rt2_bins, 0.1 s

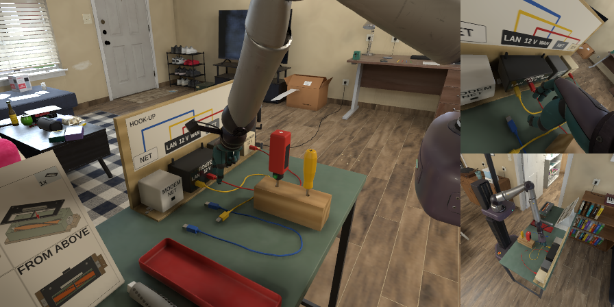R 617 -12 843, 10 9 -99, 65 -76 0, 38, tips 15 20 125, 24 73 126, 6 74 125, -10 41 65, -21 39 60. Base. Camera 160 583 1261, 52 -74 -43, -82 -57 -2

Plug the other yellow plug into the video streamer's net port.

0 121 135 127 127 128 153 153 128 128 128 128 128 128 128 128 128 128 128 128 128 128 128 128 128 128
